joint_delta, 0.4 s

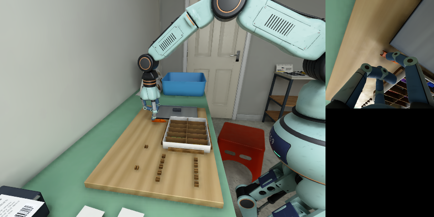R joints 5 47 74 0 50 168, 592 -61 860, 1 -1 -100, -99 -10 0, 36, tips 0 27 106, 21 12 146, -23 13 147. Torso joints 274. Base. Camera 377 592 1181, 21 -90 -39, -97 -22 -2

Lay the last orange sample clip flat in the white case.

R506507498507498484499t500500499i501499500m501500500 B500500500
